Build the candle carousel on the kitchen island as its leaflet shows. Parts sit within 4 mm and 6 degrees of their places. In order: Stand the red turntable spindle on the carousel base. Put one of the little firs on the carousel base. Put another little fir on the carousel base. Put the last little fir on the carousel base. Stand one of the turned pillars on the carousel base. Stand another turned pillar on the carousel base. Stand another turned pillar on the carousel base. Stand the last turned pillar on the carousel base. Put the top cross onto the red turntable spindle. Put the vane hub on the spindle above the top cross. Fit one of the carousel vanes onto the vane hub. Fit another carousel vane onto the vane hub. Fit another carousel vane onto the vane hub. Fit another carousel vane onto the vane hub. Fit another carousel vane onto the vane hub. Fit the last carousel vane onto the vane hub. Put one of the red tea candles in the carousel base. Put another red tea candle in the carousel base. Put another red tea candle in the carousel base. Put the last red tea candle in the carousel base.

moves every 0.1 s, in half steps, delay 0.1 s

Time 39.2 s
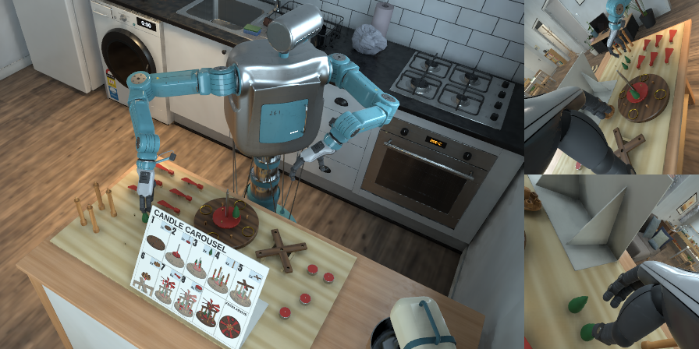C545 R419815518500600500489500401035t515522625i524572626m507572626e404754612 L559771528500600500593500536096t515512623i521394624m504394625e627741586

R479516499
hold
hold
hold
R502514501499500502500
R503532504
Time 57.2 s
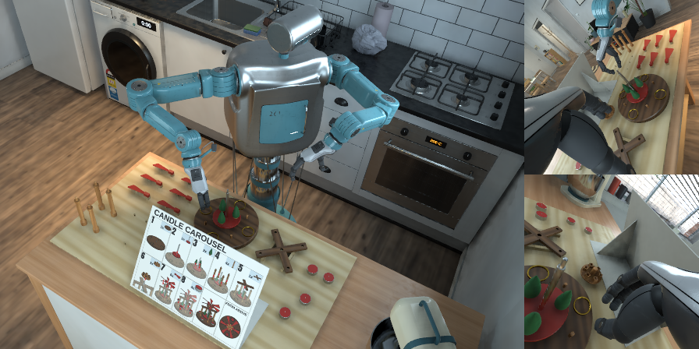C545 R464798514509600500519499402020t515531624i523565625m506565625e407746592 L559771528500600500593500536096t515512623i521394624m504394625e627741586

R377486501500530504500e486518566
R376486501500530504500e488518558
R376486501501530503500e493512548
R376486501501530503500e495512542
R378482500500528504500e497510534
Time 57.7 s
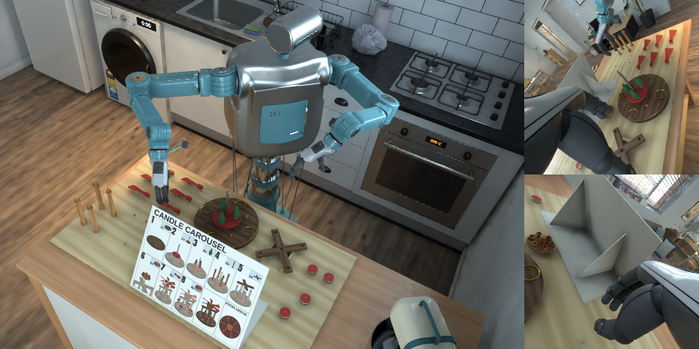C545 R432795514507600499492499400023t515528624i523565626m506566625e404750607 L559771528500600500593500536096t515512623i521394624m504394625e627741586

R377484501502528505500e498504523
R376486501502530505500e499500511
R377490499500530504500e499500506
R377492497500530504500e500498500
R375500498501530503500e501498485
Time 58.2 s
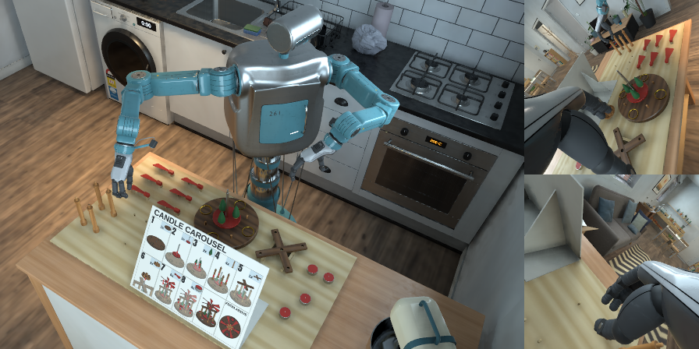C545 R396791514503600499463500407023t515528624i523565626m506566625e404751610 L559771528500600500593500536096t515512623i521394624m504394625e627741586

R376506496501530503500e501496479
R378514495502530505500e502490472
R387518495502528505500e504490464
R401518495500524504500e505490462
R425516495500518504500e506494465
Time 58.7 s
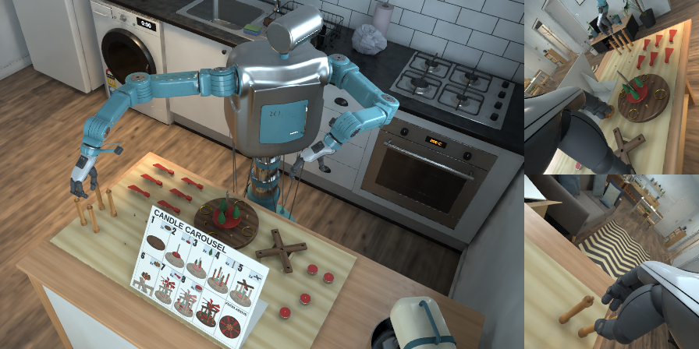C545 R366795513501600500442500419023t515528624i523565626m506566625e405749602 L559771528500600500593500536096t515512623i521394624m504394625e627741586

R451512496501512503500
R476506495499506502500
R493502497
hold
hold
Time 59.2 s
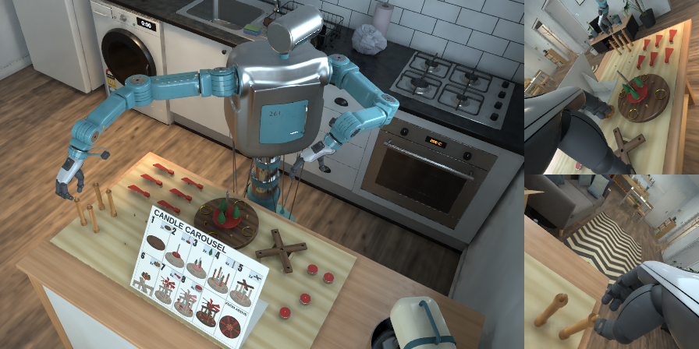C545 R361796513500600500439500421023t515528624i523565626m506566625e405748599 L559771528500600500593500536096t515512623i521394624m504394625e627741586

R500518500502502501500
R500536500
R501548498
R500554500
R500550500
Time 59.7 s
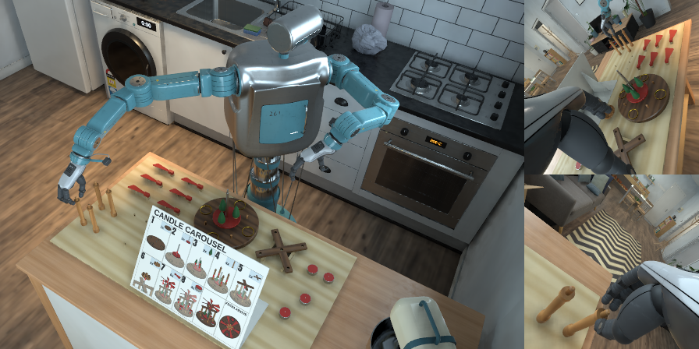C545 R361806513500600501438500421023t515528624i523565626m506566625e406748598 L559771528500600500593500536096t515512623i521394624m504394625e627741585

R500544500
R500534500
R500526500
R500514500
R500506500
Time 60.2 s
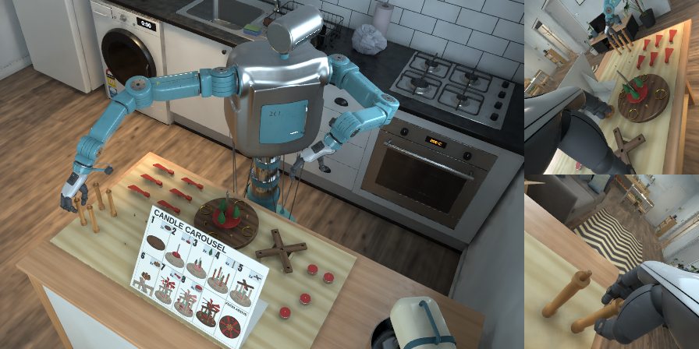C545 R361814513500600500438500421023t515528624i523565626m506566625e406748596 L559771528500600500593500536096t515512623i521394624m504394625e627741585

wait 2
Rt500502500i500496499m500498500
Rt500504500i500494499m500496500
Ri500495500m500496500
Rt500503500i500496500m500495500
Rt500503500i500496500m500495500
